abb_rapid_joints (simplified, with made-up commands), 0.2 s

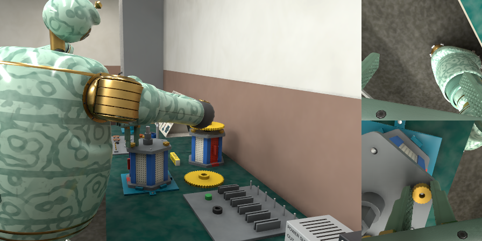R joints 86 14 -77 115 128 -130 -109, 374 -8 181, 0 1 -100, -96 28 1, 24. L joints 149 80 -117 118 156 -134 87, 381 398 323, 0 1 -100, 0 -100 -1, 110. Torso joints 268. Base. Camera -399 -734 487, 82 54 -20, 55 -83 1
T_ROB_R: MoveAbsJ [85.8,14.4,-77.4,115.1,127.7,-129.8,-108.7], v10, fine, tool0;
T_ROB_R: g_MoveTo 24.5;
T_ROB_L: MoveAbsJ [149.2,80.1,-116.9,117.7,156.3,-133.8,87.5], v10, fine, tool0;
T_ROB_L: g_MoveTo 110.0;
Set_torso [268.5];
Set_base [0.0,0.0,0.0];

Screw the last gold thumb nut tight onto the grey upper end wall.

T_ROB_R: MoveAbsJ [90.7,15.2,-82.2,115.4,125.3,-121.4,-84.0], v100, fine, tool0;
T_ROB_R: g_MoveTo 0.5;
T_ROB_L: MoveAbsJ [149.1,80.1,-116.9,117.6,156.2,-133.7,87.3], v10, fine, tool0;
Set_base [0.1,-0.2,0.0];
